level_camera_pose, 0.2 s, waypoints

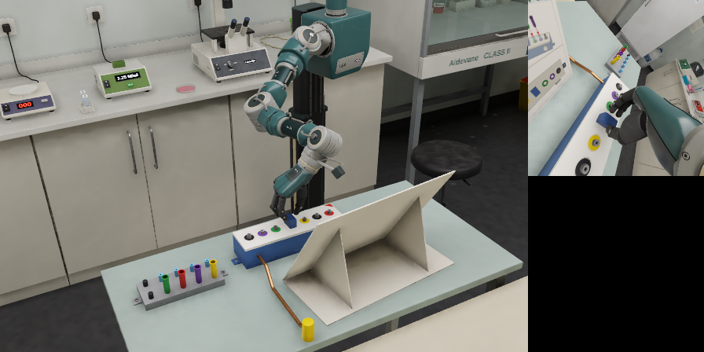R 39 859 1309, -5 99 13, -90 2 -44, 23, tips 15 27 124, 24 66 125, 6 65 125, -10 43 56, -22 42 51. Base. Camera 968, -2 49 87, 100 4 0
R510715577495599513410502456023t500500500i500500500m500500500r500500500l500500500 B500500500

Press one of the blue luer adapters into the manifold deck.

R510706577496599513410502457036t500493500i500506500m500507500r500499504l500499502
